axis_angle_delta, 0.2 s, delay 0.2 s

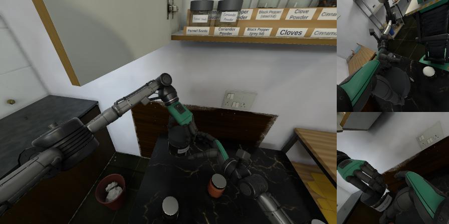R 439 -110 1047, 41 87 -27, 91 -42 1, 96, tips 15 -20 120, 22 114 120, 4 114 121, -13 115 117, -27 109 99. L 463 -46 1081, 0 0 -100, 67 74 0, 85, tips 15 6 125, 21 -94 125, 4 -94 125, -13 -90 121, -28 -89 109. Base. Head 0 36. Camera 94 -1 1469, 81 0 -59, 0 -100 0

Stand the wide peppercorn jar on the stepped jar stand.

right position: 2.3 4.8 0.0; rotation: -0.25 0.97 -0.06 0.2; thumb: 0.0 0.0 -0.1; index: 0.0 0.0 0.0; middle: 0.0 0.0 0.0; ring: 0.0 0.0 0.0; little: -0.1 0.3 -0.2
left position: 0.0 0.0 0.1; gripper: 7.0; thumb: 0.1 -4.5 0.0; index: -0.1 3.2 -0.3; middle: 0.0 1.6 -0.2; ring: 0.0 0.5 0.0; little: 0.0 0.0 0.0
base: 0.0 0.0 0.0
